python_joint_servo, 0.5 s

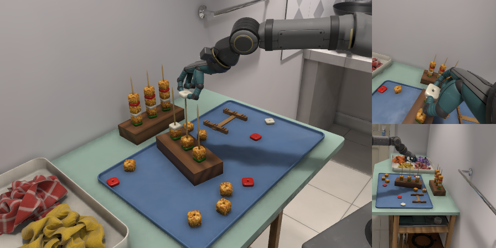R joints 34 27 76 88 -38 42 58, 529 259 201, 0 47 -88, 100 0 0, 14, tips 14 20 91, 15 56 92, 5 37 53. Torso joints 384. Base. Camera -141 634 578, 75 -42 -51, -51 -86 -5
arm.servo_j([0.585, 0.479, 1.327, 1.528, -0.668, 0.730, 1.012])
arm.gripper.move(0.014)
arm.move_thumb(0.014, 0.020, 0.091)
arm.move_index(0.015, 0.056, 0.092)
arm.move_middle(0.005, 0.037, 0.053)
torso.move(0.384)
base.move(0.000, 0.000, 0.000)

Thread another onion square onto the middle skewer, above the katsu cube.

arm.servo_j([0.617, 0.487, 1.325, 1.596, -0.659, 0.638, 1.030])
arm.gripper.move(0.000)
arm.move_thumb(0.014, 0.029, 0.087)
arm.move_index(0.016, 0.045, 0.087)
